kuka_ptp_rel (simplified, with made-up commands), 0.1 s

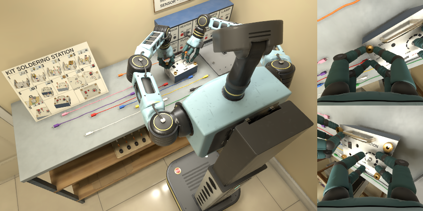R joints 74 39 -78 73 107 -80 103, 530 -140 93, -14 48 -87, 25 -83 -50, 23, tips 19 -19 131, 19 20 131, -19 20 131, -19 -19 131. L joints 92 0 -106 50 -72 78 -67, 546 -16 89, -6 -8 -99, -42 -90 10, 12, tips 18 13 131, 19 -15 130, -19 -5 130, -19 7 130. Torso joints 668. Base. Camera -211 353 963, 51 -20 -84, -43 -90 -5

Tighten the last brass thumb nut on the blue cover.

R: GRIP(42.8)
L: PTP_REL {A1 -0.13, A2 -0.10, A3 0.16, A4 -0.28, A5 -1.16, A6 -0.12, A7 -12.33}
L: GRIP(0.0)
